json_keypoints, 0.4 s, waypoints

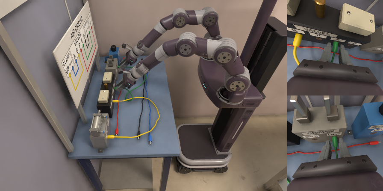R 659 -221 63, 70 -8 -71, 3 -99 14, 28. L 660 14 62, 69 -10 -72, 0 -99 13, 28. Base. Camera 498 835 787, 1 -72 -70, -100 1 -2
{"right": {"points": [575.0, -212.0, 148.0, 658.5, -197.5, 59.8, 659.9, -244.6, 66.2]}, "left": {"points": [577.0, 25.3, 148.1, 659.9, -9.8, 65.3, 660.1, 37.4, 59.2]}, "base": [0.0, 0.0, 0.000]}

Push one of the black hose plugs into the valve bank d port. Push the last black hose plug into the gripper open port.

{"right": {"points": [548.4, -206.6, 186.2, 633.3, -203.3, 98.2, 627.5, -250.3, 103.7]}, "left": {"points": [547.6, 36.8, 188.6, 633.0, 13.6, 104.2, 626.4, 60.4, 98.1]}, "base": [0.1, 0.0, 0.000]}
